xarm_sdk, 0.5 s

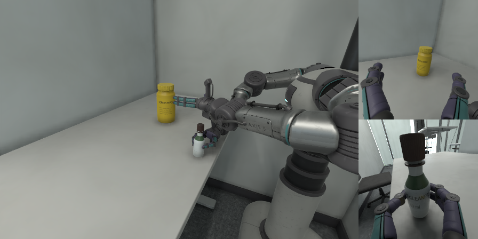R 356 237 40, 31 94 -14, 95 -32 0, 26, tips 0 -19 95, 8 18 97, -8 19 96. L 399 217 184, 83 -55 -3, -55 -83 0, 83, tips 0 57 92, 8 -56 93, -8 -56 93. Camera 206 709 336, 39 -83 -39, -90 -43 2
right.set_servo_cartesian([356.2, 236.8, 40.4, -179.2, -82.1, 70.7])
right.set_gripper_position(266)
right.move_thumb(0.0, -19.0, 95.2)
right.move_index(7.6, 18.2, 96.8)
right.move_middle(-7.6, 18.5, 96.4)
left.set_servo_cartesian([399.3, 217.1, 184.1, 177.4, -88.5, -31.0])
left.set_gripper_position(850)
left.move_thumb(0.0, 57.1, 92.0)
left.move_index(7.6, -56.4, 92.6)
left.move_middle(-7.6, -56.2, 92.8)

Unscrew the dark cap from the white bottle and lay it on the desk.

right.set_servo_cartesian([356.3, 236.8, 40.1, -179.2, -82.1, 70.7])
right.set_gripper_position(115)
right.move_thumb(0.0, 12.7, 74.5)
right.move_index(7.6, -9.2, 83.1)
right.move_middle(-7.6, -10.6, 82.4)
left.set_servo_cartesian([399.2, 212.1, 148.0, 177.8, -87.9, -31.4])
left.set_gripper_position(757)
left.move_thumb(0.0, 42.8, 95.9)
left.move_index(7.6, -41.7, 96.8)
left.move_middle(-7.6, -41.9, 96.6)
